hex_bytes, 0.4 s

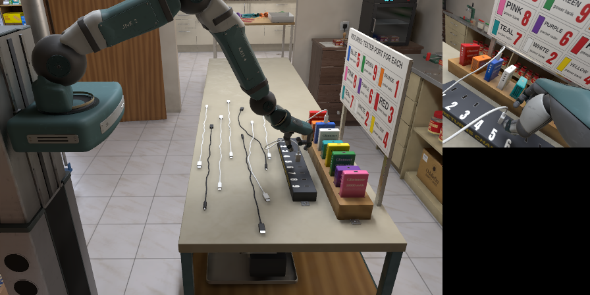R 244 546 1067, 8 96 28, 100 -9 1, 18, tips 15 24 124, 15 71 125, 6 43 72. Base. Camera 639, -1 45 89, 100 1 0

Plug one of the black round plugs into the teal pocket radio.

9247923F97FD8077E1D308008008008047F17FF80480080F800800800
